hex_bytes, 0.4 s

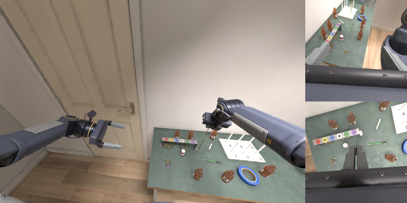R 318 444 393, 12 90 42, 96 0 -26, 4. L -155 421 310, 91 40 6, 10 -7 -99, 110. Base. Camera 1608, 0 57 82, 100 0 0

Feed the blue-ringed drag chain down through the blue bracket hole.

9045F78727F38467FBFF4800800800800800800000800800800
